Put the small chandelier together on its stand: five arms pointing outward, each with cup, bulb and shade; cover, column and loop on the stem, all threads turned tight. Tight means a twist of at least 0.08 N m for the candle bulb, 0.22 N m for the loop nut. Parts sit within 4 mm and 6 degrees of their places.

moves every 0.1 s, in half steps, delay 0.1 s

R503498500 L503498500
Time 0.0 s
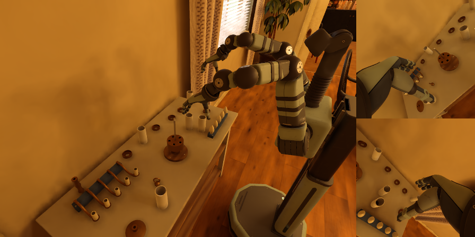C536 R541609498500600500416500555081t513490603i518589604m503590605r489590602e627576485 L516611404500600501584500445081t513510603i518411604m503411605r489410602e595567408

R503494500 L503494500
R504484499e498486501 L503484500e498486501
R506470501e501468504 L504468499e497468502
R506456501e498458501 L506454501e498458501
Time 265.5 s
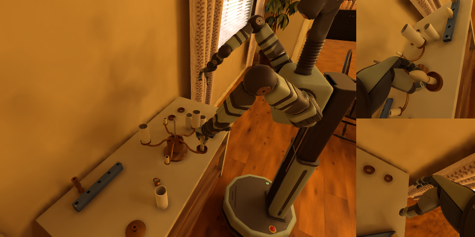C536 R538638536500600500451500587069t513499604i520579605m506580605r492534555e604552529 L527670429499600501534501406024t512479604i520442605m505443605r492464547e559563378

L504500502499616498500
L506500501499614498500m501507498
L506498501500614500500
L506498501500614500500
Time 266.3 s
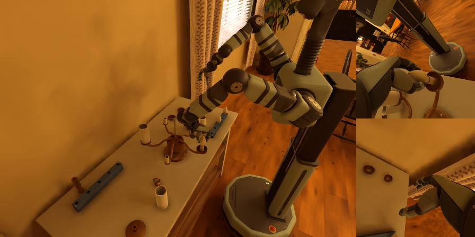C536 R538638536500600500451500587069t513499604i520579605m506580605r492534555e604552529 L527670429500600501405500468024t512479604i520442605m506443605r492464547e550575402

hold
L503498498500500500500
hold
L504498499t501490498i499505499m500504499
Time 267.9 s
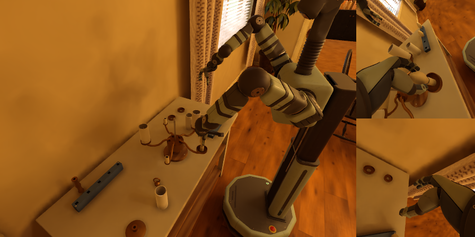C536 R538638536500600500451500587069t513499604i520579605m506580605r492534555e604552529 L528670429500600500502500400039t513487604i520435605m506435605r492466554e556566381

L500498500498390501500
L500498500500396503500
L501498502500406503500e501482549
L500498503500414503500
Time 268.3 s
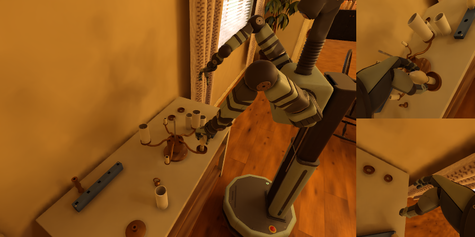C536 R538638536500600500451500587069t513499604i520579605m506580605r492534555e604552529 L528670428501600500571499430039t513487604i520435605m505435605r492466555e560560381

L500498503498420501500
L501498502498424501500e505490611
L501498502501422502500e500508587
L502498499501414502500e498520584
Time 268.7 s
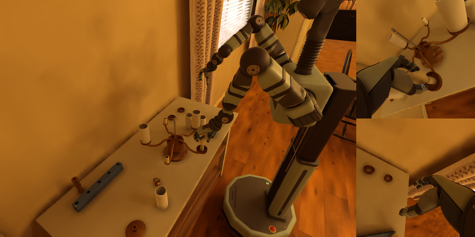C536 R538639536500600500451500587069t513499604i520579605m506580605r492534555e603552529 L527670429501600499598499481039t513487604i520435605m505435605r492466555e561556400

L500498497500408503500
L500498497500400503500
L502498499500392503500
L502498499500388500500
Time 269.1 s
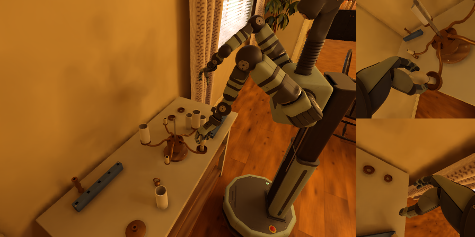C536 R538638536500600500451500587069t513499604i520579605m506580605r492534555e604552529 L527670429500600500588500547039t513487604i520435605m505435605r492466555e562560418

L502500499500388500500
L500500497500388500500
L502500496498390501500
L504500495498390501500
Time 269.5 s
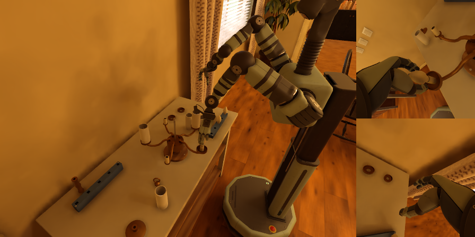C536 R538638536500600500451500587069t513499604i520579605m506580605r492534555e604552529 L527670429500600500525500597039t513487604i520435605m505435605r492466555e561568427

L505500496500390500500
L503500498500390500500e477548500
L502502499500390500500
L503502500500396500500e476536478
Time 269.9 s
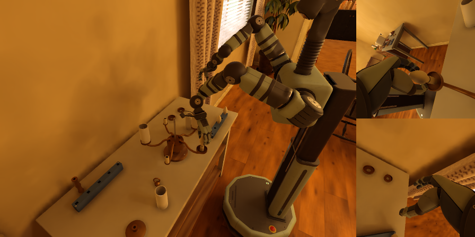C536 R538638536500600500451500587069t513499604i520579605m506580605r492534555e604552529 L527670429500600500438500578039t513487604i520435605m505435605r492466555e554580426

L503502498500404500500
L504500495500428500500e478516457
L505500496500456500500
L504498499500478500500
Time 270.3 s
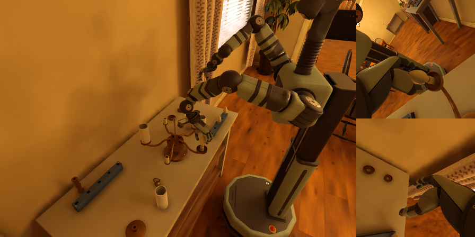C536 R538638536500600500451500587069t513499604i520579605m506580605r492534555e604552529 L527670429500600500407500538039t513487604i520435605m505435605r492466555e550584419

hold
hold
hold
L503500498
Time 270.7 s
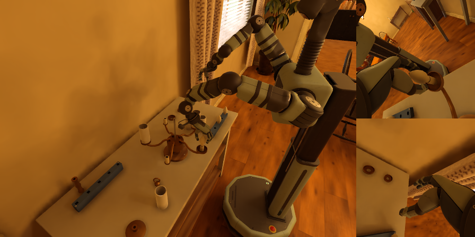C536 R538638536500600500451500587069t513499604i520579605m506580605r492534555e604552529 L527670429500600500405500532039t513487604i520435605m505435605r492466555e549584417

hold
hold
hold
L503498498t500498500i500502500m500502500
L504500495t500494500i500505500m500506500
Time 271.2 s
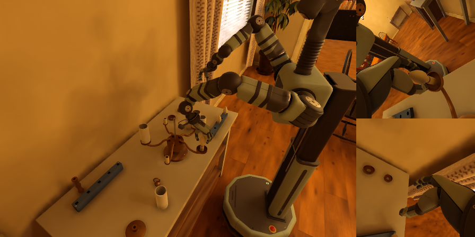C536 R538638536500600500451500587069t513499604i520579605m506580605r492534555e604552529 L527670429500600500405500532039t513487604i520435605m505435605r492466555e549584417

Lt500491500i500508500m500509500
L503500498500502500500t500495500i500505500m500505500
Lt500501500i500505500m500505500
L504498499501508502500t500496499i500502499m500502499
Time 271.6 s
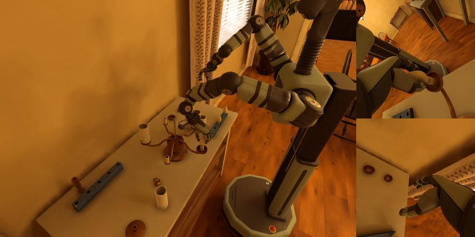C536 R538638536500600500451500587069t513499604i520579605m506580605r492534555e604552529 L527670429500600500406500533028t513482605i520441605m505441606r492466555e549584416

L504498499501546502500t501487497i500505499m500505498r500500498
L502500499500588500500t501480495i499508498m500508497
L503498500498608501500t501480494i499509498m500508497r500500497
L504498499498612501500t501480494i499510497m500509496
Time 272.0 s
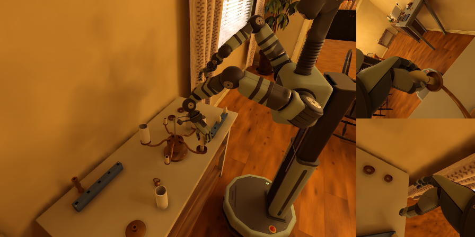C536 R538638536500600500451500587069t513499604i520579605m506580605r492534555e604552529 L527671428500600500428500569025t513480604i520442605m505443605r492466553e552581423

L503498498500614500500i499511497r500500498
L502498496500614500500m500509497r500500498
L502498496500614500500r500500498e532456509
L503498498500612500500
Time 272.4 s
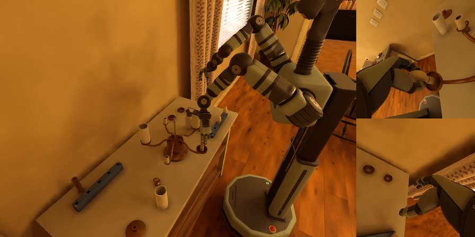C536 R538638536500600500451500587069t513499604i520579605m506580605r492534555e604552529 L527671428499600500504500600025t513480604i520442605m505443605r492466551e562571432

L502498499500612500500r500500498e509466476
L502498499500614500500
L500498497500612500500e499472456
L502500499501610502500r500499499
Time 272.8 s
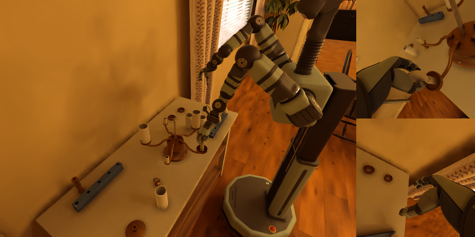C536 R538639536500600500451500587069t513499604i520579605m506580605r492534555e604552529 L527671428499600500577501564025t513480604i520442605m505443605r492466549e565563428

L502498499501600502500
L502498499500588500500
L500500497500580500500
L502500496500570500500r500499499
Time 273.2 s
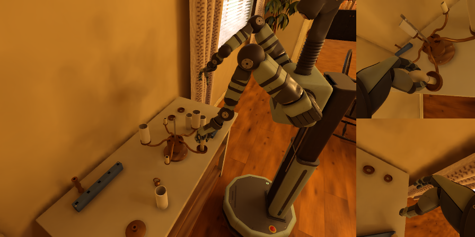C536 R538638536500600500451500587069t513499604i520579605m506580605r492534555e604552529 L527671429499600500600501499025t513479604i520442605m505443605r492465548e563558414

L502498496500564500500
L502498499499562498500
L502498499500562497500
L502500499500562497500
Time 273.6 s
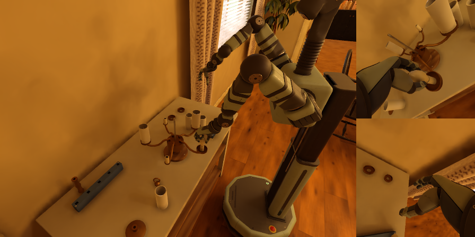C536 R538638536500600500451500587069t513499604i520579605m506580605r492534555e604552529 L527671429499600500588501453025t513479604i520442605m505443605r492464547e560559391

L503500498500562500500
L504498499500562500500
L503498500499562498500
L503500500499562498500
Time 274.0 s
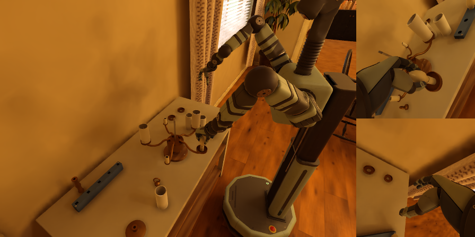C536 R538638536500600500451500587069t513499604i520579605m506580605r492534555e604552529 L527671429499600501559502419025t513479604i520442605m505443605r492464547e560563376

L504498499500562500500
L503498498500562500500
L504500499499562498500
L504498499499562498500
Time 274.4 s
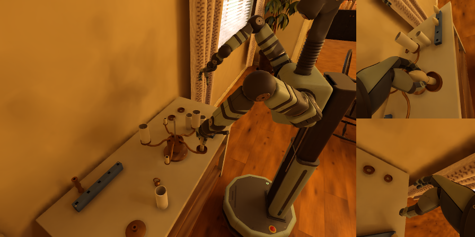C536 R538638536500600500451500587069t513499604i520579605m506580605r492534555e604552529 L527671428499600502518502402025t513479604i520442605m505443605r492464547e558566374

L504498499500562500500
L506498501500562500500
L506498501499556498500
L507498500499542498500
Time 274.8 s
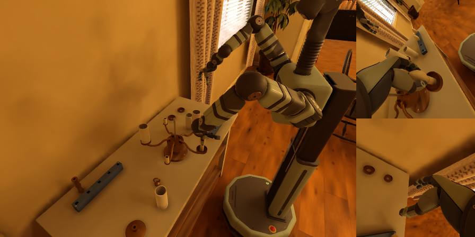C536 R538639536500600500451500587069t513499604i520579605m506580605r492534555e604552529 L527671428499600502473501404024t516480604i520441605m505444605r492464547e555568380

L504498499501488502500t496481494
hold
Lt493481494m501507498
hold
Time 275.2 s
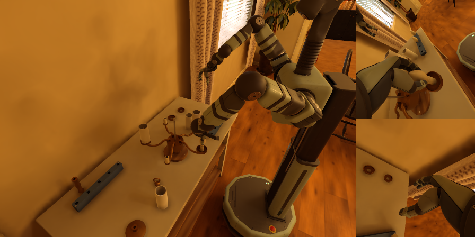C536 R539638536500600500451500587069t513499604i520579605m506580605r492534555e604552529 L527671428498600502474502403024t516479604i521442605m504443605r492464547e555569380

L504498502499500498500
Rt500499500i500501500 Lt497488497i498507498m501506498
L503496500t499497500i500502500m500501500
L503496500t500501500i500499500m500499500
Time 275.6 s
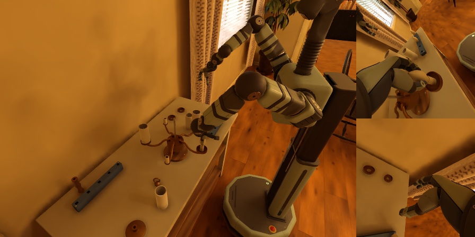C536 R538638536500600500451500587070t513498604i520580605m506580605r492534555e604552529 L527671428499600502474502403025t515480604i520441605m504443605r492464547e555569380

L503494500
L503492500i500499500m500499500
L503486500t500500499m500499500
L503474500t500503500i500496500m500497500
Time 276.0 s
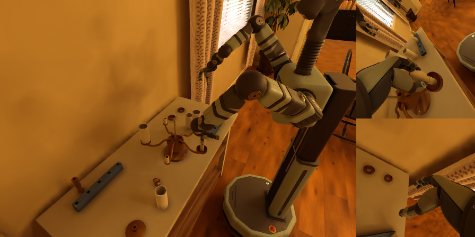C536 R538638536500600500451500587070t513498604i520580605m506580605r492534555e604552529 L527670428499600502474502403029t516481604i521439606m504441606r492464547e555568380

L503458500500498500500t499507500i500493500m500492500r500501503
L502440499500494500500t498506501i499495500m501493500r500501504
L500422500500486500500t498504500r500501505
L496410498498474501500r500501505
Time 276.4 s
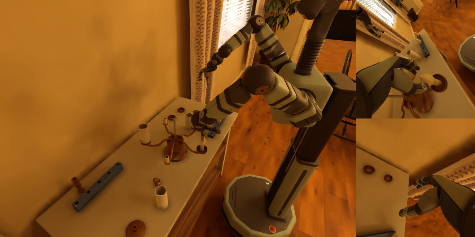C536 R538638536500600500451500587070t513498604i520580605m506580605r492534555e604552529 L527660428499600502477502403041t514487605i520434606m505434606r492465550e559563379

L485412494497460500500t499501500r500501504
L469424488499450498500t499500500
L450440483499442498500
L438458477499438498500r500500501
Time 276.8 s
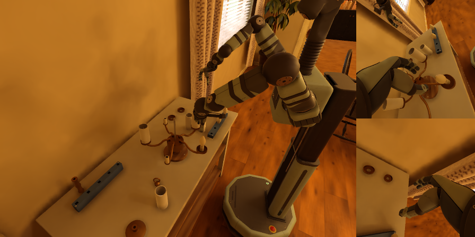C536 R539638536500600500451500587070t513498604i520580605m506580605r492534555e604552529 L522643427500600501508501400042t513488605i520434606m505433606r492466555e570553374

L435478476499444498500
L440492477499456498500
L455498483500470500500
L473500490498482501500
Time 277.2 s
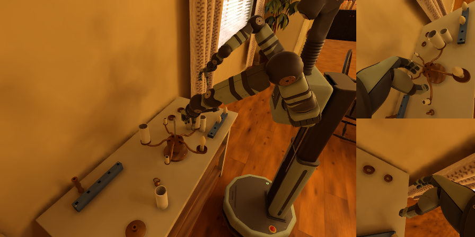C536 R538638536500600500451500587070t513498604i520580605m506580605r492534555e604553529 L508638422501600500544500410042t513488604i520434606m505433606r492466555e571552373

L492498496498492501500
hold
L503498500
hold
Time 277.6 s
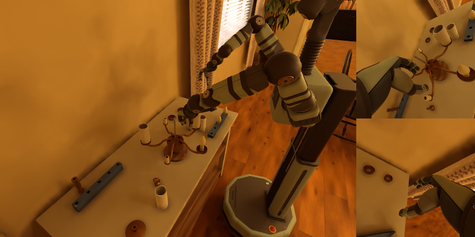C536 R538638536500600500451500587070t513498604i520580605m506580605r492534555e604552529 L506638421501600500549499413042t513488604i520434606m505433606r492466555e571552373

hold
hold
R502500503 L501498502
L502498503
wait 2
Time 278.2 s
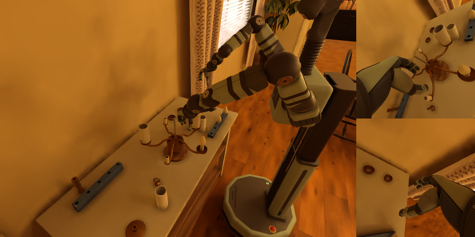C536 R538639536500600500451500587070t513498604i520580605m506580605r492534555e604553529 L506638421501600500549499413042t513488604i520434606m505433606r492466555e570553374

hold
B501501501
B504506504
B510516509
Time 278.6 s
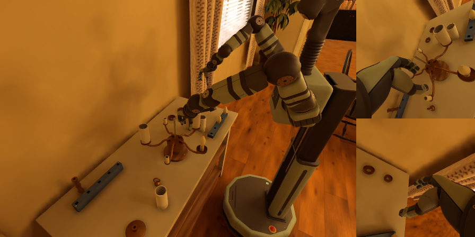C536 R538638536500600500451500587070t513498604i520580605m506580605r492534555e604553529 L506638421501600500549499413042t513488604i520434606m505433606r492466555e570553374

B517526514
B523535520
B528543525
B531549528
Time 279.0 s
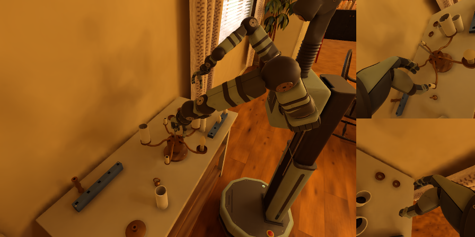C536 R523639522500600500447500585070t513498604i520580605m506580605r492534555e591553519 L496638405501600499553499415042t513488604i520434606m505433606r492466555e564553363

B534553530
B535555532
B536557532
B534555531
